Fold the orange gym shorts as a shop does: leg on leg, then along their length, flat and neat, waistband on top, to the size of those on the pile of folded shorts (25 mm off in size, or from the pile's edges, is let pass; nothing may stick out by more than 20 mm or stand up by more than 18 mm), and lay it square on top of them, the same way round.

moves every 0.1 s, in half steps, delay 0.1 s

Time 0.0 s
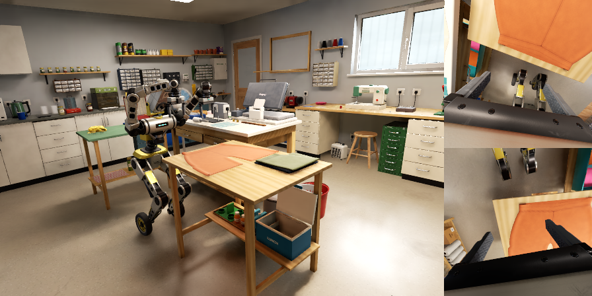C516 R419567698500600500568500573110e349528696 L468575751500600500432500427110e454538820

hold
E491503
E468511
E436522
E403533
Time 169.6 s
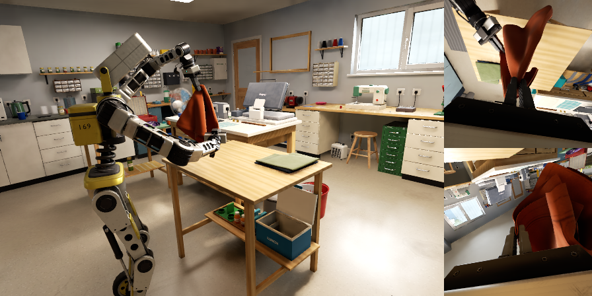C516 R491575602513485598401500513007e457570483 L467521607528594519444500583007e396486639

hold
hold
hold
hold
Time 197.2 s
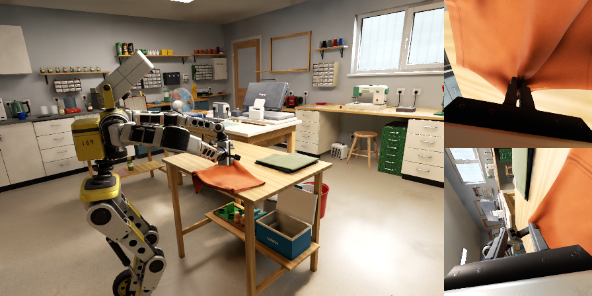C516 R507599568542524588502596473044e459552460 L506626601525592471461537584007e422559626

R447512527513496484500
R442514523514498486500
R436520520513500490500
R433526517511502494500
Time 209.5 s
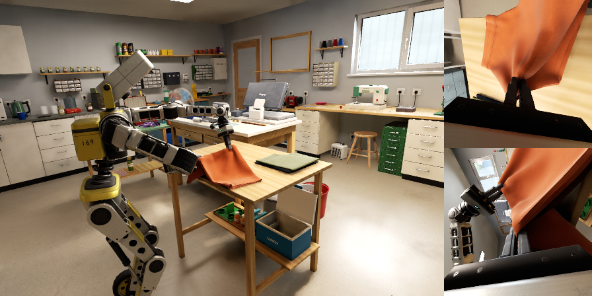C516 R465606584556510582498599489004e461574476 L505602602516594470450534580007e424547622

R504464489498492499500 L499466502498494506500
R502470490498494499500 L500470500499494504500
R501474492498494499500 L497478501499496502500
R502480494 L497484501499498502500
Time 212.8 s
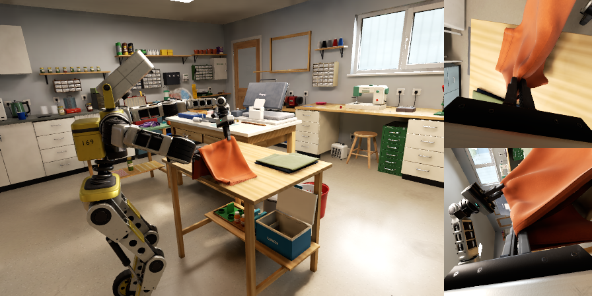C516 R466593579547512587500599486004e460562465 L504590602513594469441533574007e425542618

R502472490498490499500 L495474502499492504500
R502470488498488499500 L492470503499490504500
R501468485498488499500 L492470505496488505500
R502464484499486497500e483462466 L489466506496486505500
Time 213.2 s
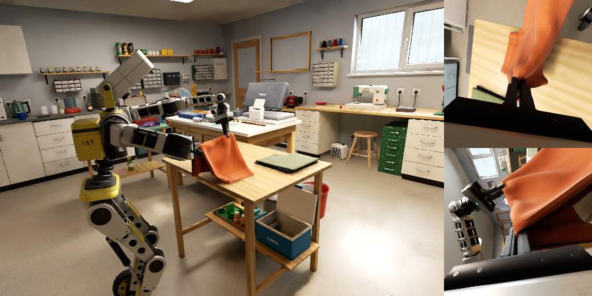C516 R466587577540513591502599485004e458556459 L503584603512594468435532569007e424539620

R505462482499484497500e480464464 L487464506496486505500
R505462482496482499500e476474463 L484464507496486505500e489474524
R504462484498482499500 L485466505496484505500e486472525
R506464485499482497500 L484468507496484505500
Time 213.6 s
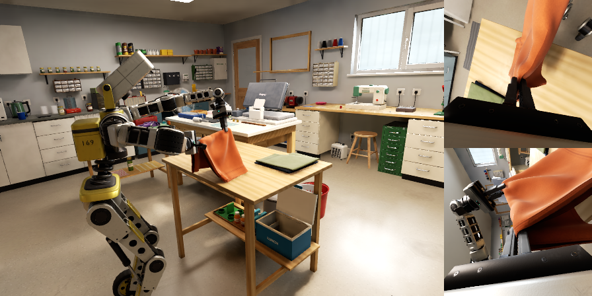C516 R467578573529514595505599484004e453550451 L500576604512594467426531560007e421534625

R506466485499482497500 L483472506496484505500
R506470485499482497500 L483472506496484505500
R506472485499482497500 L483474506496484505500
R506474485498482499500 L483476506494484504500
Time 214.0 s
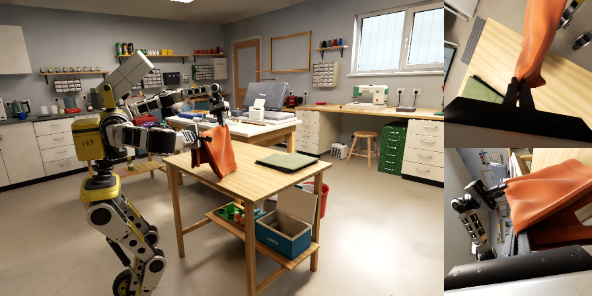C516 R469571570515515598509598484004e448550445 L496570606513593465418530549007e417530631

R506474485499482497500 L483478504494486504500
R505476487499482497500 L481478504494486504500
R505478487499482497500 L478480502494484504500
R503476486499482497500 L475482503494484504500
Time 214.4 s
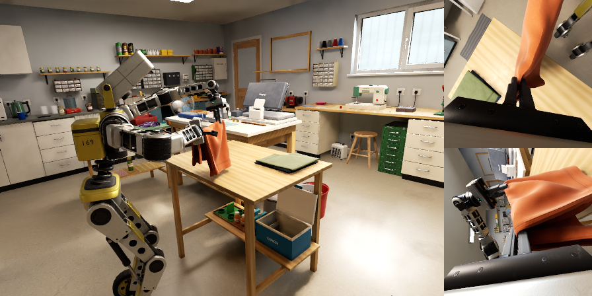C516 R470566566502516599513598484004e446553444 L492565607514592463412529538007e413527637

R501476487499482497500 L473480503494484504500e471482530
R501478487499482497500 L471480502495484502500e471478530
R499480487499482497500 L470482501495484502500
R500480489499482497500 L470484501492484503500
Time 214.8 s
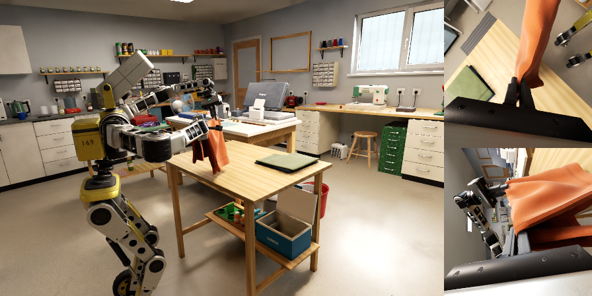C516 R470561563489517598517597485004e447553444 L486562607517591461408528526007e406523644

R499482491499482497500 L470484501492484503500
R499482491499480497500 L470486501495484502500
R501484492501480498500 L468488499495484502500
R501486492501482496500 L468490499493484502500
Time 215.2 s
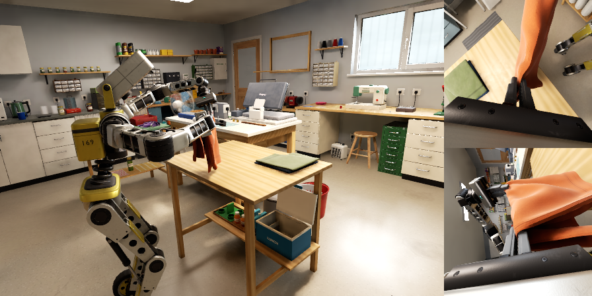C516 R470557561475518595521597487004e449553447 L479558607520589459405527513007e399522651

R500488494501482498500 L468492500493484502500
R501490496499480497500 L470492501496482500500e463488522
R503492497499480497500 L470494499496482500500e465486519
R503494497501482498500 L470494499496482500500
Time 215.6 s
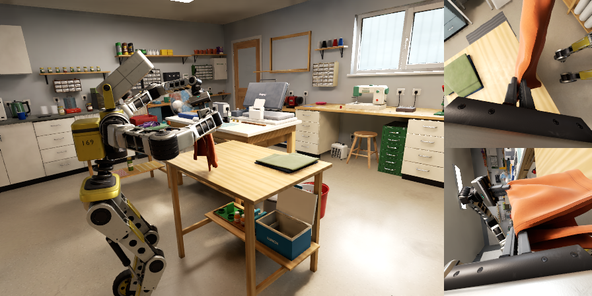C516 R471555560461519590524597490004e453553451 L472557607525588459404527499007e391520656

R503494499501482498500 L470496499497482501500
R502494501501480498500 L468496499497482501500
R502494501501482498500 L468496499496482500500
R502496501500482500500 L470496499496484500500
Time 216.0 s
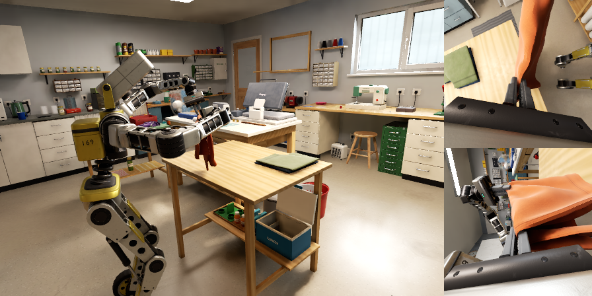C516 R471554560449519584527596494004e457553457 L466556606531586460405526484007e383519660

R502496501500484500500 L473498498498486499500
R501498503501486498500 L477498498498486499500
R500498504501486498500 L479498498498488499500
R500498504500488500500 L479498498498490499500
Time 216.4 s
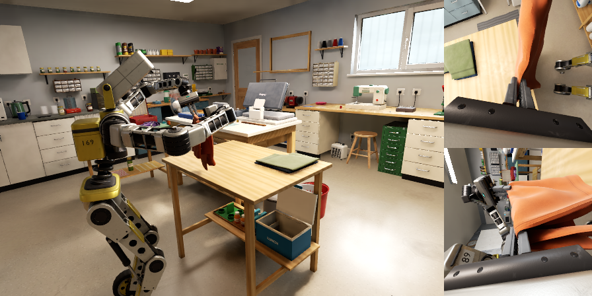C516 R472553560439519577528596498004e460553463 L460556606535585462407526473007e378518662

R499498502500490500500 L482498497497490501500e482492502
R499498502501492498500 L485498499499492502500e485490501
R499498502501494498500 L489500500500494500500
R501498503500496500500 L492500499500494500500
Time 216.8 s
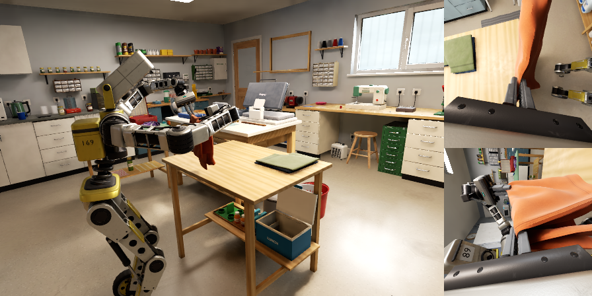C516 R472553561434520572528596500004e462553467 L456555606538585464409526467007e374517663

R499500502500496500500 L494498500
hold
hold
L500500500
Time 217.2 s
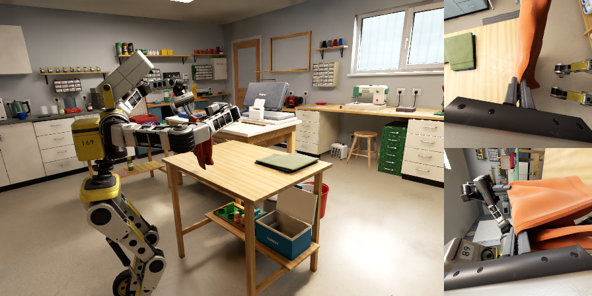C516 R471553561432520571528596500004e462553468 L455555606538585465410526465007e373517663

hold
hold
hold
hold
hold
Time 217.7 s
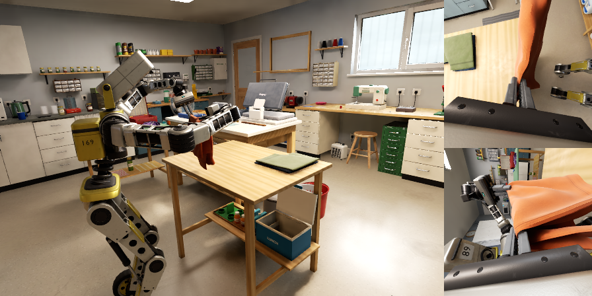C516 R471553561432520571528596500004e462553468 L455556606538585465410526465007e373517663

hold
hold
hold
hold
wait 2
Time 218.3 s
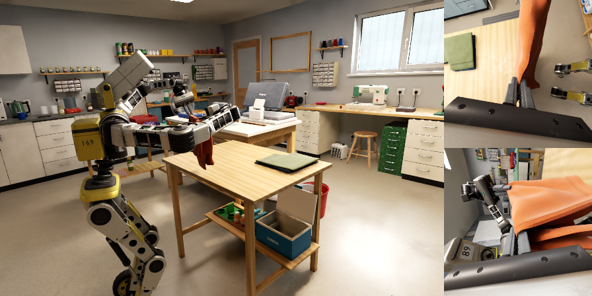C516 R471553561432520571528596500004e462553468 L456556606538585465410526465007e373517663

hold
hold
hold
hold
R500494500e499488497 L500494500
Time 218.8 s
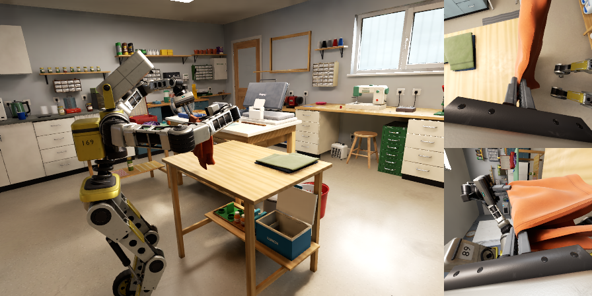C516 R471553561432520571528596500004e462553468 L456556606538585465410526465007e373517663

R500480500e500474500 L500480500e498480499
R500464500e500464500 L498462499e498466499
R500452500e501460503 L498452499e498460499
R500454500e501460503 L500454500e500460500
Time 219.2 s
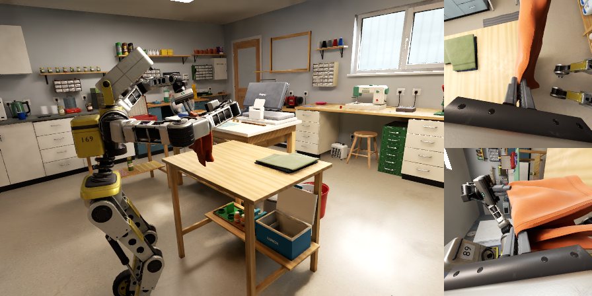C516 R472545561432520571528596500004e463546468 L455548606538585465410526465007e373510663

R500458500e500460500 L500458500e500460500
R500464500e500462500 L500464500e499462502
R498476499e499468497 L500476500e499466502
hold
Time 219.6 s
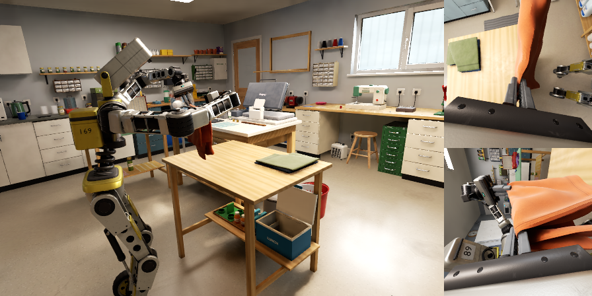C516 R471538561432520571528596500004e463538468 L456541606538585465410526465007e373502663

R501500498
hold
hold
hold
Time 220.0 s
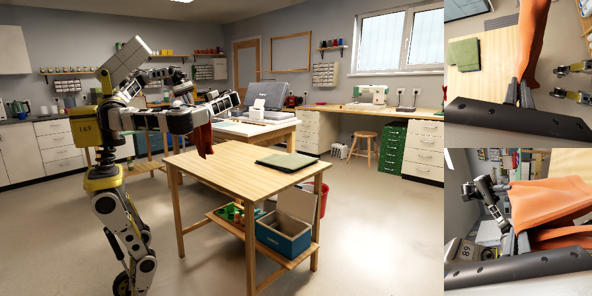C516 R472538561432520571528596500004e462537468 L456541606538585465410526465007e373502663

hold
hold
B501500497
B502500491
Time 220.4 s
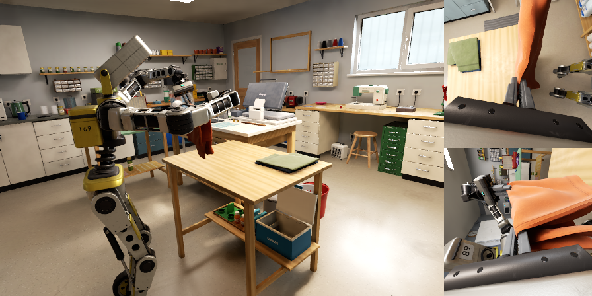C516 R472538561432520571528596500004e462537467 L456541605538585464410526465007e374502663

L500498500 B503500482
B504500474
B505500466
B506500459
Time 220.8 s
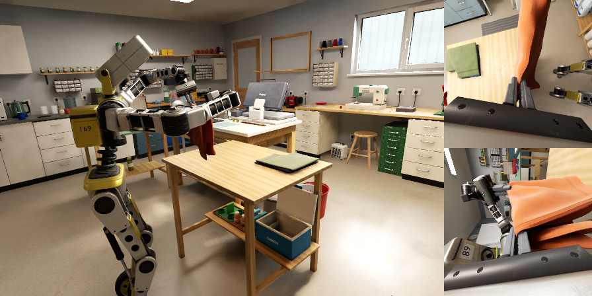C516 R474538553438520576528596498004e458537460 L462540599535585462408526472007e385502662

L501500498 B507500452
R501498498 B508499446
B509499440
B510499435
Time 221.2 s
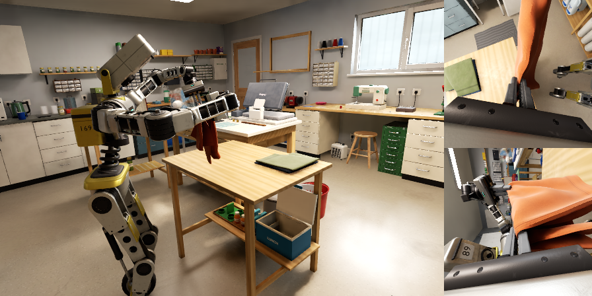C516 R478538535451520585527596493004e446537447 L473541582529585456404526487007e407502658

R500500498 B511500431
B511500427
B511499423
L500498498 B512499421
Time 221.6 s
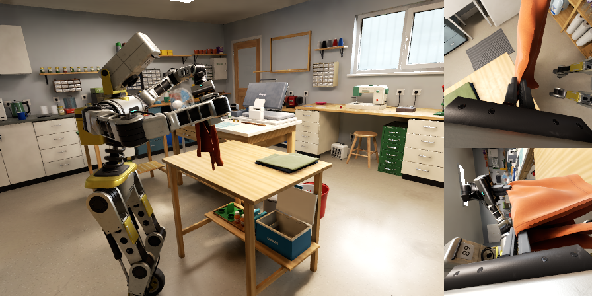C516 R478538510472520594525596487004e427537432 L484541558518585451404526509007e436502646

B512499420
B512499419
B512499419
B512499420
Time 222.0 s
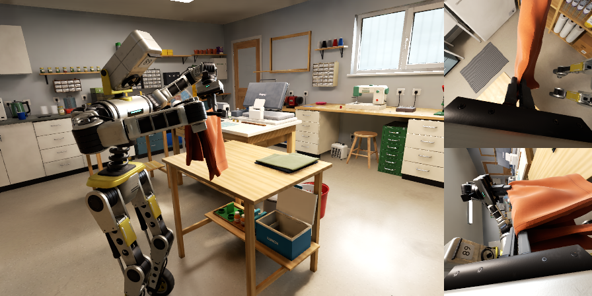C516 R471538484496520598521596482004e403537420 L489541528505585448409526533007e465502625

B512499422
B512499424
B511499427
B510500432
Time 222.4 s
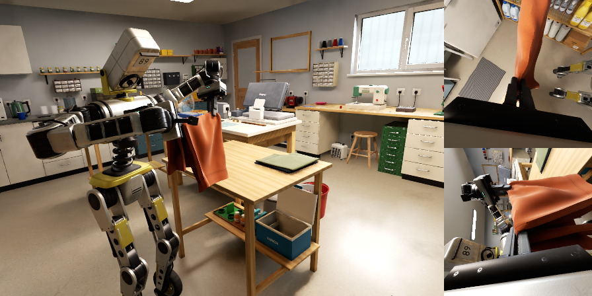C516 R459538461519520596516596477004e378537415 L487541500493585448419525553007e486502600

B510500437
B509500442
B508499447
B507499454
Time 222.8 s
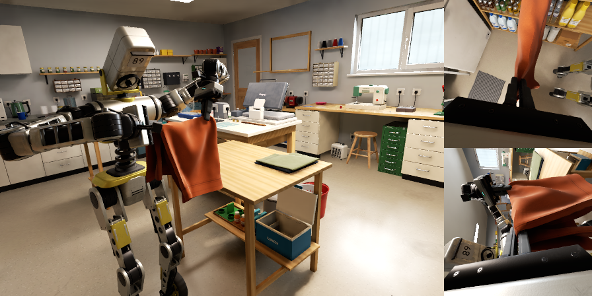C516 R446538446536520591512596474004e358537415 L481541479484585451430525567007e498502577

L500498503 B506500461
B504500468
B503500476
R500498503 B503500484
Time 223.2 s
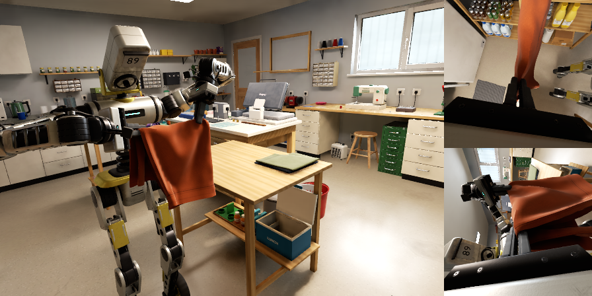C516 R438538438545520587509596473004e347537417 L475540468479585452438526574007e503502564

R503500503 L500500503 B502500492
B503500498
B508500501
B517500501
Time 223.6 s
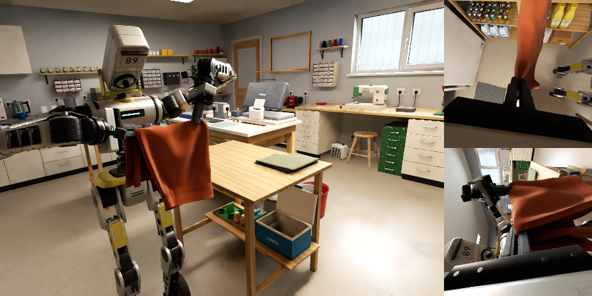C516 R438537437546520586509596473004e347537416 L475540466478585452439526575007e505502562

L503500497 B527500500
B536500500
B543500500
B549500500
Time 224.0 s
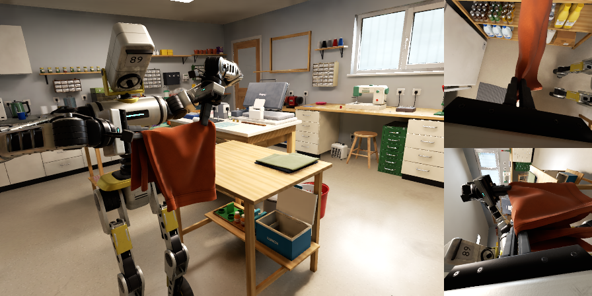C516 R448538425546520586509596473004e356537405 L485540454478585452438526574007e514502550

B555500500
B560500500
B563500500
B566500501
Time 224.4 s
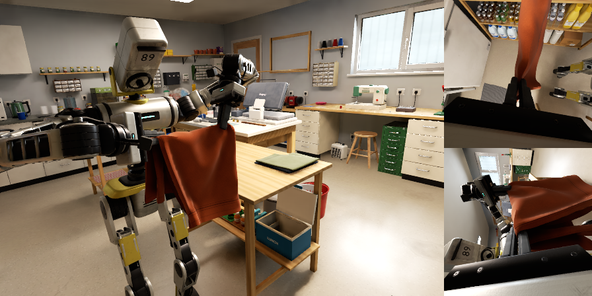C516 R464538405546520586509596473004e373537385 L502540434478585453438526574007e531502530

B568500501
B568500500
B567500500
B566500501
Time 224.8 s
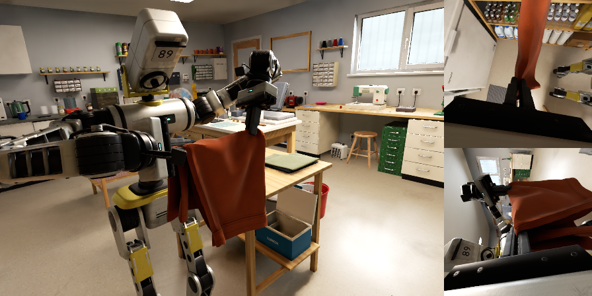C516 R484538382546520586509596473004e392537361 L521541411478585453438526574007e550502507

B563500501
B559500500
B554500500
B547500500
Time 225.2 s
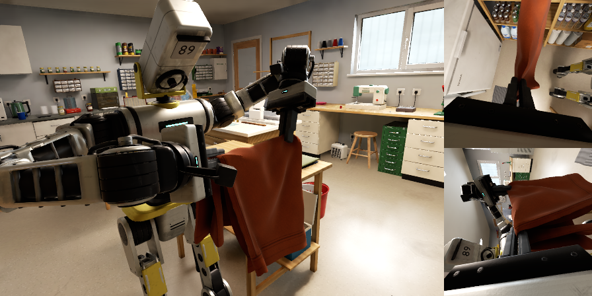C516 R501538361546520587509596473004e410537341 L538541390478585453438526574007e567502486

B540500500
B533500500
B526500501
B517500501
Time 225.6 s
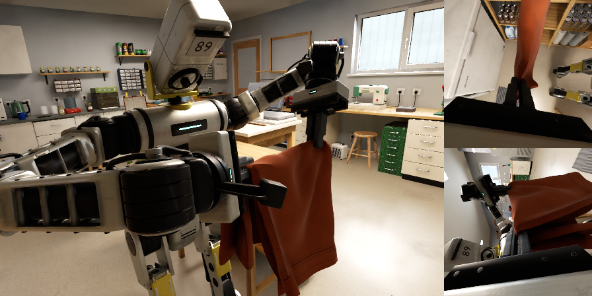C516 R511538349546520587509596473004e419537329 L548541379478585453438525574007e577502475

B508500500
B503500502
B504500507
B509500514
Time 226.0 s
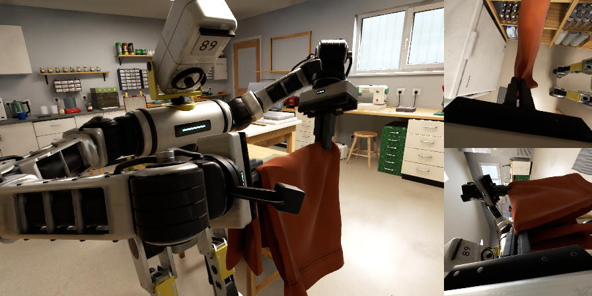C516 R513538348545520587510596473004e422537326 L550540378479585452437526574007e578502474

B515500521
B521501528
B525501534
B529501540
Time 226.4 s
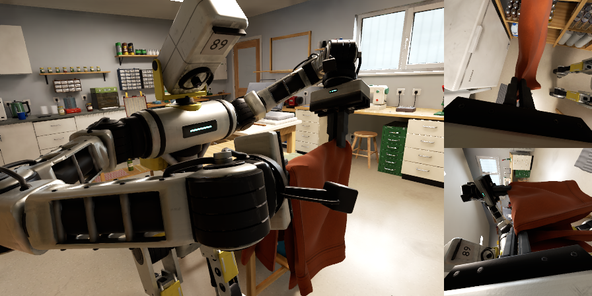C516 R527538346538520590512596474004e438537317 L561540379483585451432526568007e581502477

L501500501 B532501546
L501500501500498500500 B536502551
B540502557
B543502562
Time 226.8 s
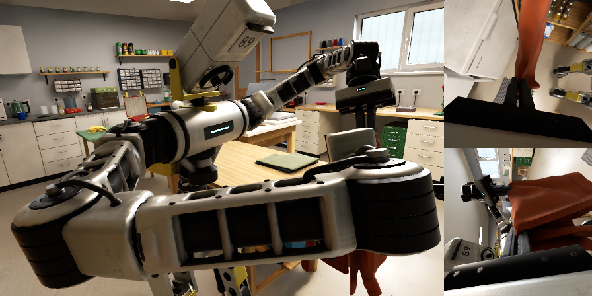C516 R553538347523520595516596476004e469537304 L582540384491585449421526556007e586502484

R503500500 B546503566
B549503569
B551503573
B553504576
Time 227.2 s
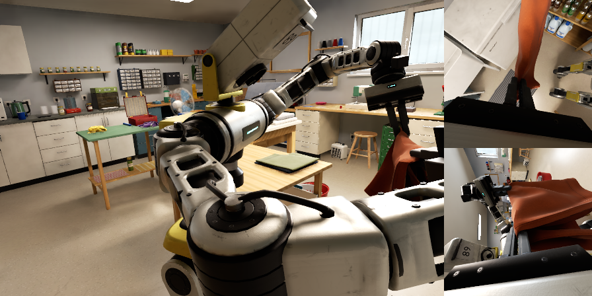C516 R588538353502520598520596480004e515537294 L608541396502585448411526538007e590502495

R499498503 B555504578
L501500504 B556504580
B557505582
B558505583
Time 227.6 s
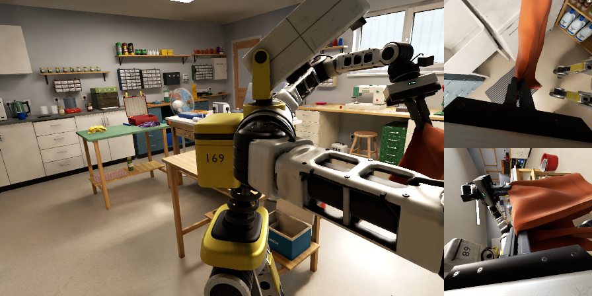C516 R625538371478520596524596486004e569537295 L634541417515585450405526515007e593502509

B558504583
B557504582
R500500500500500500500 B557504581
B556504580
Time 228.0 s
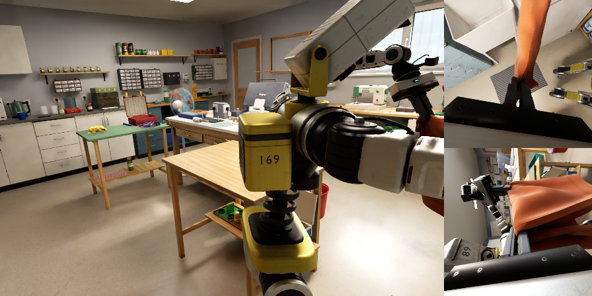C516 R658538397455520587527596492004e623537310 L654541445527585456404526490007e591502523

B555504578
B553504576
R498498500 B551504573
B548503569
